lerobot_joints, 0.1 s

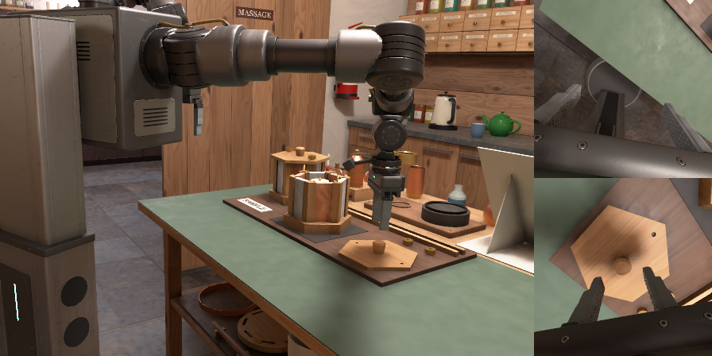R joints 105 76 -126 101 -68 0 -10, 395 -558 902, 0 0 -100, 82 57 0, 54. L joints 125 -5 -104 128 -55 18 -136, 317 -3 1076, 0 0 -100, 0 -100 0, 110. Torso joints 778. Base. Camera -671 -883 1252, 83 50 -23, 52 -85 3
{"right_j1.pos": 104.7, "right_j2.pos": 75.8, "right_j3.pos": -125.8, "right_j4.pos": 101.4, "right_j5.pos": -68.3, "right_j6.pos": -0.4, "right_j7.pos": -10.4, "right_grip.pos": 49, "left_j1.pos": 125.5, "left_j2.pos": -4.5, "left_j3.pos": -103.8, "left_j4.pos": 127.8, "left_j5.pos": -55.1, "left_j6.pos": 18.1, "left_j7.pos": -136.3, "left_grip.pos": 100, "t1.pos": 777.6, "forward.pos": 0.0, "left.pos": 0.0, "turn_left.pos": 0.0}

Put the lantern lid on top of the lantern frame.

{"right_j1.pos": 99.7, "right_j2.pos": 75.8, "right_j3.pos": -123.1, "right_j4.pos": 100.1, "right_j5.pos": -66.2, "right_j6.pos": -1.8, "right_j7.pos": -11.5, "right_grip.pos": 49, "left_j1.pos": 125.6, "left_j2.pos": -4.4, "left_j3.pos": -103.8, "left_j4.pos": 127.9, "left_j5.pos": -55.1, "left_j6.pos": 18.2, "left_j7.pos": -136.3, "left_grip.pos": 100, "t1.pos": 776.7, "forward.pos": 0.0, "left.pos": 0.0, "turn_left.pos": 0.0}
